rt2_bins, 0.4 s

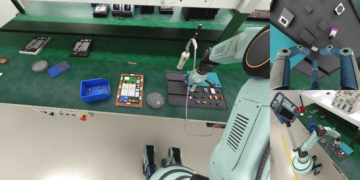R 488 -110 29, 1 1 -100, -25 97 0, 28, tips 0 -22 133, 19 11 133, -20 11 133. Base. Head 5 58. Camera 49 216 636, 53 5 -85, 9 -100 0

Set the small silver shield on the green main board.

0 128 128 112 128 128 125 219 128 128 128 127 128 127 130 127 127 128 128 128 128 128
